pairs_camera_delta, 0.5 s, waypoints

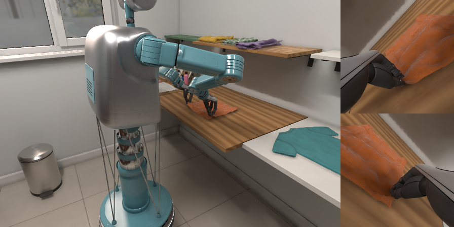R 228 -1 1235, 6 90 44, 87 -27 42, 0, tips 13 46 125, 22 48 125, 3 46 125. L 120 -77 1409, 6 90 43, -87 26 -42, 0, tips 14 -40 125, 21 -49 125, 3 -48 126. Base. Camera 1328, -2 -91 -41

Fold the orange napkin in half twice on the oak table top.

R: position x=+2 y=-13 z=-5 rotation rx=+0.0 ry=+0.1 rz=-0.1 thumb thumb_x=+2 thumb_y=-3 thumb_z=+0 index index_x=+0 index_y=+2 index_z=+1 middle middle_x=+1 middle_y=+4 middle_z=+1 | L: position x=+1 y=-12 z=-5 rotation rx=+0.2 ry=+0.1 rz=-0.2 thumb thumb_x=+7 thumb_y=-42 thumb_z=-23 index index_x=-3 index_y=+26 index_z=-15 middle middle_x=+2 middle_y=+14 middle_z=-9
